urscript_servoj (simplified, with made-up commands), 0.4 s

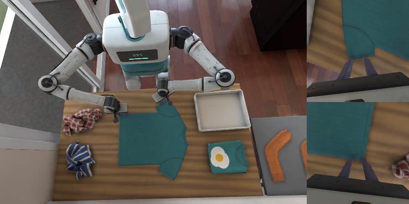R joints 98 41 -113 120 -94 72 -102, 368 -157 827, -1 0 -100, 1 -100 0, 40. L joints 94 37 -111 134 -100 75 -51, 291 124 827, 0 1 -100, 52 -86 -1, 40. Torso joints 332. Base. Camera 635 118 1899, -30 -6 -95, 3 100 -7
right: servoj([1.7069, 0.7213, -1.9732, 2.1020, -1.6346, 1.2503, -1.7814])
right: rq_move(175)
left: servoj([1.6483, 0.6382, -1.9317, 2.3310, -1.7459, 1.3073, -0.8917])
left: rq_move(176)
set_torso([0.332])
set_base([0.000, 0.000, 0.0000])

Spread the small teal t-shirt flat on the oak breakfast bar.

right: servoj([1.6982, 0.7146, -1.9764, 2.0958, -1.6440, 1.2439, -1.7777])
left: servoj([1.6587, 0.6325, -1.9556, 2.3279, -1.7526, 1.2866, -0.8889])
set_base([0.000, 0.000, 0.0001])
